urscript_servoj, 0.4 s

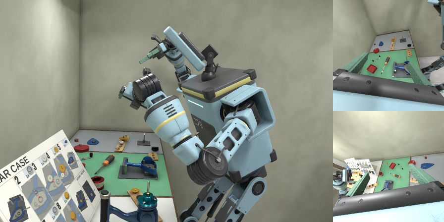R joints 68 105 18 126 -62 73 47, 341 -336 539, 81 30 -50, 16 -94 -31, 110. L joints 84 38 -26 107 -69 81 -56, 473 114 365, 0 -91 -41, -88 19 -43, 110. Torso joints 420. Base. Camera 660 1098 540, -30 -93 -19, -95 30 7
servoj([1.1893, 1.8409, 0.3227, 2.1949, -1.0883, 1.2680, 0.8171]) # right
rq_move(0) # right
servoj([1.4675, 0.6597, -0.4488, 1.8730, -1.2016, 1.4065, -0.9737]) # left
rq_move(0) # left
set_torso([0.420])
set_base([0.000, 0.000, 0.0000])

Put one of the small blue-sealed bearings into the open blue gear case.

servoj([1.2577, 1.7571, 0.1439, 2.1126, -1.0811, 1.3234, 0.8195]) # right
